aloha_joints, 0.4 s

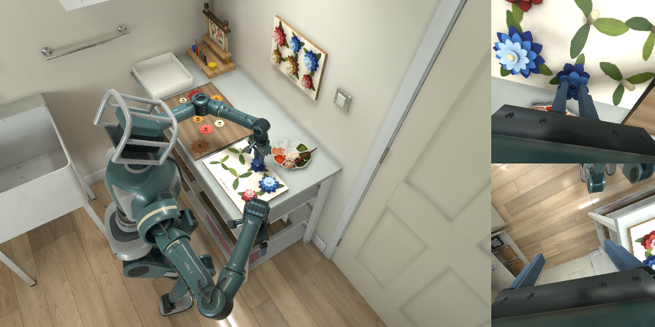R joints 110 81 -89 124 -75 105 -135, 331 -337 182, 0 1 -100, -1 100 1, 110. L joints 89 18 -88 74 89 -92 69, 534 70 79, -1 0 -100, -24 97 0, 20. Torso joints 307. Base. Camera 56 -840 1335, 26 57 -78, 92 -39 2
[1.554, 0.319, -1.529, 1.291, 1.556, -1.604, 1.211, 0.18, 1.926, 1.406, -1.558, 2.169, -1.305, 1.833, -2.352, 1.00, 0.307, 0.000, 0.000, 0.000]

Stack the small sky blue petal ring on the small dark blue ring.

[1.514, 0.318, -1.542, 1.289, 1.526, -1.568, 1.216, 0.15, 1.926, 1.407, -1.558, 2.169, -1.305, 1.833, -2.352, 1.00, 0.307, 0.000, 0.000, 0.000]
